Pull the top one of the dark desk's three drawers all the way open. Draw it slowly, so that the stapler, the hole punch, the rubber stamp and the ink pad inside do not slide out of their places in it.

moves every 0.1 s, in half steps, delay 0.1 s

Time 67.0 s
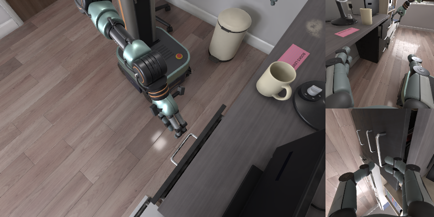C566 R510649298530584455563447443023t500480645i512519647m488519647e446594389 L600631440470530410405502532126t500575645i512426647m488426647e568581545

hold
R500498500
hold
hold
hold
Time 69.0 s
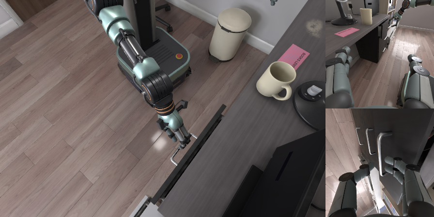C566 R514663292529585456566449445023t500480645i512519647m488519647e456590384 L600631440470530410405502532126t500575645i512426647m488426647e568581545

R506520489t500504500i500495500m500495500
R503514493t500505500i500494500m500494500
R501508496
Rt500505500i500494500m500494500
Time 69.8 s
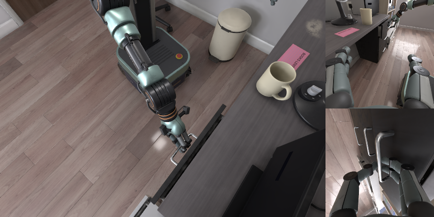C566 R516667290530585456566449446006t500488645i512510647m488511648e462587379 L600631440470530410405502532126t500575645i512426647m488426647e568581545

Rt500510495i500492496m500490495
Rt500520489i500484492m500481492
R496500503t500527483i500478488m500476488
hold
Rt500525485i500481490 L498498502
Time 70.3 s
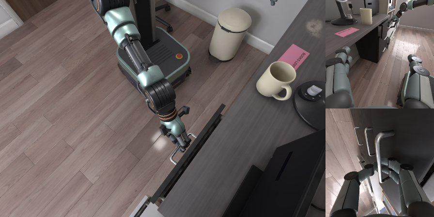C566 R516667290529585456566449445000t500491644i512506646m488509646e462587379 L600631440470530410405502532126t500575645i512426647m488426647e568581545

Ri500483491
R500494500
hold
R498494502
R495494505
R489494508
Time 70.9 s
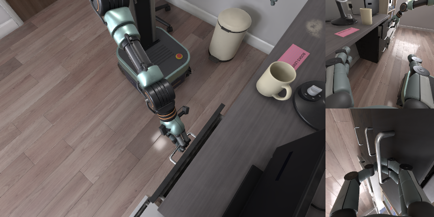C566 R515668290529585456566449446000t500491644i512505645m488508646e462587380 L600631440470530410405502532126t500575645i512426647m488426647e568581546

R486494512
R484494515
R480494515
R479494518
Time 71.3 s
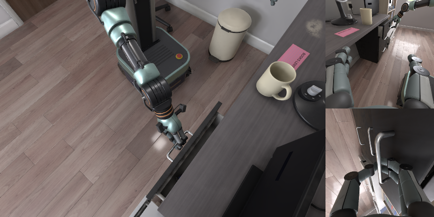C566 R513668292529585456566449445000t500491644i512505645m488508646e458589382 L600631440470530410405502532126t500575645i512426647m488426647e568581546

R477494518
R477494520
R477494520
R475496520
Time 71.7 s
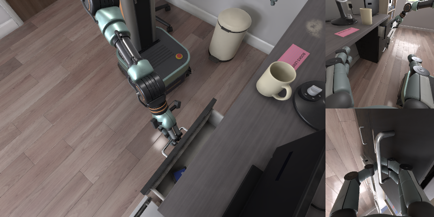C566 R508668296529585456566449446000t500491644i512505645m488508646e453592386 L600631440470530410405502532126t500575645i512426647m488426647e568581546

R475494520
R475494520
R477496520
R477496520
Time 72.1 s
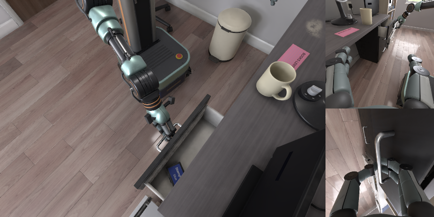C566 R503668300529585456566449446000t500491644i512505645m488508646e446594390 L600631440470530410405502532126t500575645i512426647m488426647e568581546

R475494522
R473494523
R475496522
R477496520500500500500
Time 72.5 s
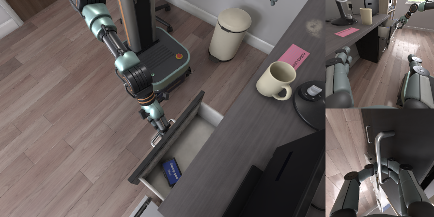C566 R498668304529585456566449445000t500491644i512505645m488508646e440595394 L600631440470530410405502532126t500575645i512426647m488426647e568581545

R477496520
R475496520
R475496522
R475496522
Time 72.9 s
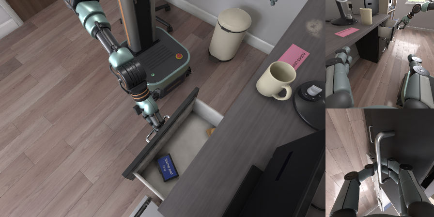C566 R493668308529585456567449446000t500491644i512505645m488508646e434596397 L600631440470530410405502532126t500575645i512426647m488426647e568581545

R475496522
R477494520
R477494520
R477496520
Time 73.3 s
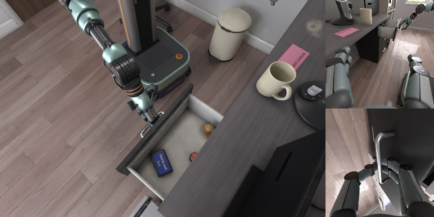C566 R488668312529585456567449445000t500491644i512505645m488508646e428595400 L600631440470530410405502532126t500575645i512426647m488426647e568581545

R475496522i500484492m500478489
R475494522500500502500
R475496522
R477496520
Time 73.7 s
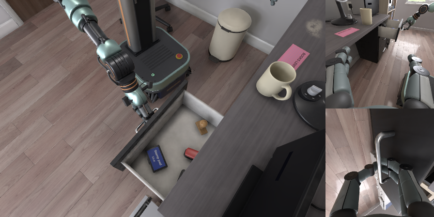C566 R483668316529585456567450446000t500491644i512505645m488508646e422594403 L600631440470530410405502532126t500575645i512426647m488426647e568581545

R477494520
R475494522
R477494520
R481494517
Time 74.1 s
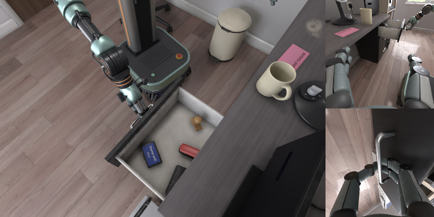C566 R478668320528585456567450446000t500492644i512505645m488508646e417593406 L600631440470530410405502532126t500575645i512426647m488426647e568581545

R486496514
R489496510
R493496507
hold
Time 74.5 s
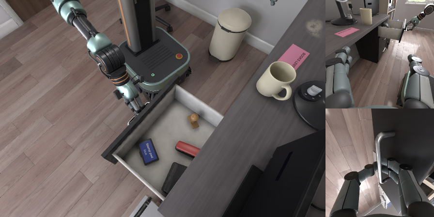C566 R476668322529585456567449446000t500492644i512505645m488508646e413591407 L600631440470530410405502532126t500575645i512426647m488426647e568581545

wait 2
R497494505
R493494507
R491494509
R489494510
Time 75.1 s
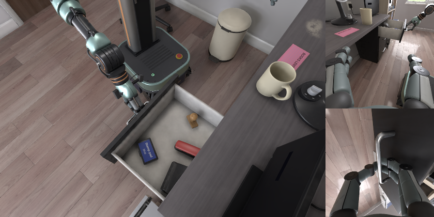C566 R475668323528585456567450446000t500492644i512505645m488508646e412591408 L600631440470530410405502532126t500575645i512426647m488426647e568581545

R489494510
R489494510
R491494509
R491494509
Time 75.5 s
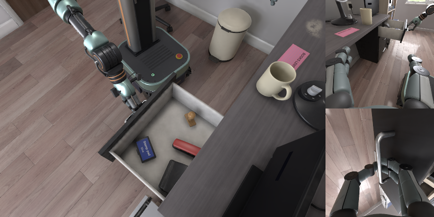C566 R473668325529585456567450445000t500491644i512505645m488508646e409590408 L600631440470530410405502532126t500575645i512426647m488426647e568581545

R489494510
R489494510
R489494510
R491494509
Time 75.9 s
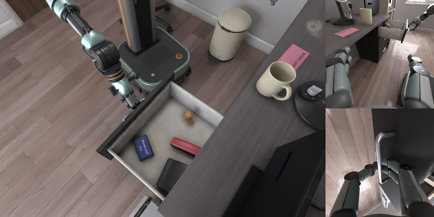C566 R471668326529585456567450446000t500491644i512505645m488508646e407589409 L600631440470530410405502532126t500575645i512426647m488426647e568581545

R489494510
R489496510
R486496514
R484494517m500476487
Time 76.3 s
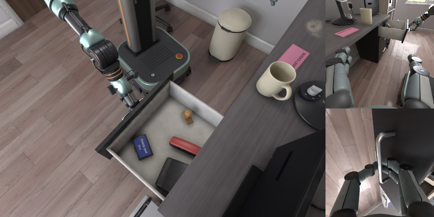C566 R470668327529585456567449446000t500492644i512506646m488509647e406588410 L601631440470530410405502532126t500575645i512426647m488426647e568581545

R500496502500500500500
Ri500479489m500476488
hold
Ri500482490m500478489
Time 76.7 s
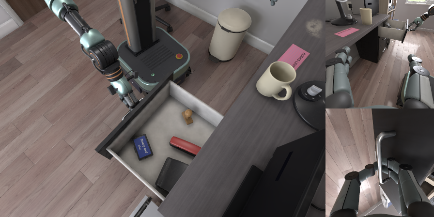C566 R470668327529585456567449446000t500493643i512505646m488509646e406588410 L600631440470530410405502533126t500575645i512426647m488426647e568581545

R497494505
hold
R497492505502500502500t500517491i500487494m500485493
Rt500505497i500496498m500495498
R495490505t500499500i500501500m500501500
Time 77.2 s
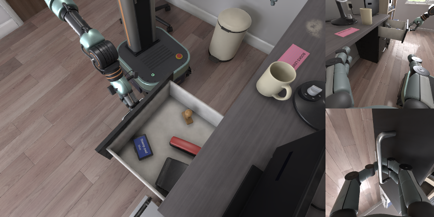C566 R470668327529585456567449446000t500493644i512505646m488509647e406588410 L600631440470530410405502532126t500575645i512426647m488426647e568581545

R495490507t500498500i500502500m500502500
Rt500498499i500502499m500502499
R495492505t500497500i500503499m500504499
R495492505t500491500i500510499m500508499
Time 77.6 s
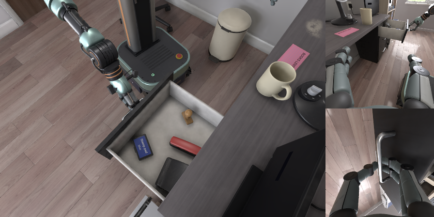C566 R470667327529585457567450446005t500489644i512510647m488512647e405588410 L600631440470530410405502532126t500575645i512426647m488426647e568581545

R495494505t500489501i500510499m500508499
R495496505t500493501i500509499m500505500
R494496503t500498501i500503500m500501500
R497492505
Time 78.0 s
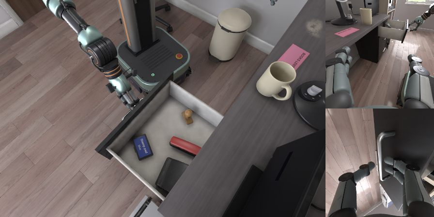C566 R469666328529585457567450446023t500479645i512519646m488520646e404587410 L600631440470530410405502532126t500575645i512426647m488426647e568581545

R495488507
R492482511
R486474516502502502500
R481468521505502503500t500494500i500505500m500506500
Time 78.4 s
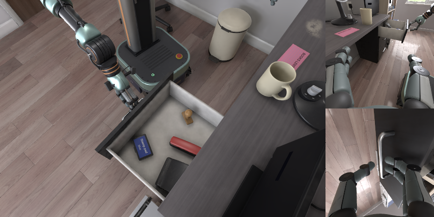C566 R468664330529586457567450445022t500480645i512520646m488519646e401585410 L600631440470530410405502532126t500575645i512426647m488426647e568581545

R478468526505500507500t500486500i500514500m500514500
R474472528508500509500t500482500i500518500m500518500
R472476529510500513500
R468480529512500514500t500492500i500508500
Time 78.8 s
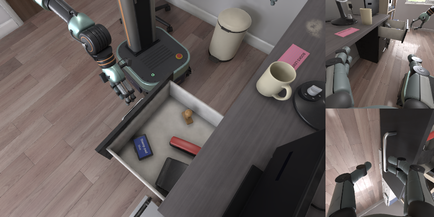C566 R463658335524588460569455443044t500469646i512530646m488530646e394578408 L600631440470530410405502532126t500575645i512426647m488426647e568581545

R472486527512500514500
R475490522510500513500
R481494517510500511500
R488496512507500507500
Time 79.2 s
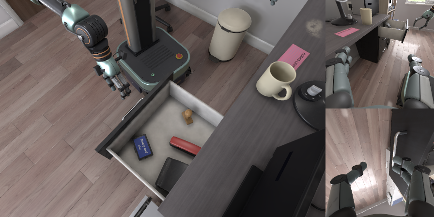C566 R457655340515593468573467440059t500461646i512537646m488537646e389572404 L600631440470530410405502532126t500575645i512426647m488426647e568581545

R495496505503500504500
hold
hold
hold
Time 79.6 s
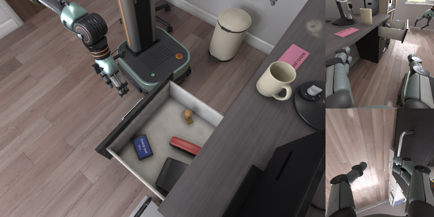C566 R455654342512595470574472439059t500461646i512537646m488537646e389571403 L600631440470530410405502532126t500575645i512426647m488426647e568581545

hold
hold
R502498500
hold
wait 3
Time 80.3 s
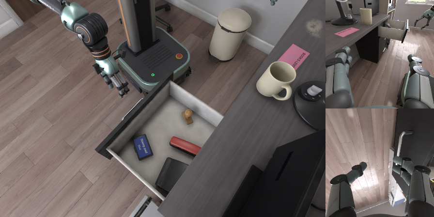C566 R456654342512595470574472439059t500461646i512537646m488537646e389572403 L600631440470530410405502532126t500575645i512426647m488426647e568581545

hold
hold
hold
hold
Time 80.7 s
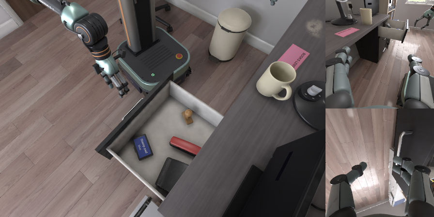C566 R456654342512595470574472439059t500461646i512537646m488537646e389572403 L600631440470530410405502532126t500575645i512426647m488426647e568581545

hold
hold
hold
hold
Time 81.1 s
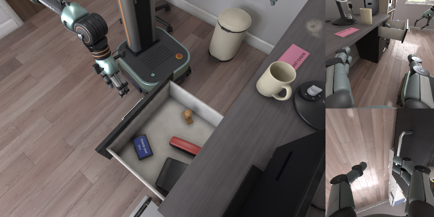C566 R456654342512595470574472439059t500461646i512537646m488537646e389572403 L600631440470530410405502532126t500575645i512426647m488426647e568581545

done
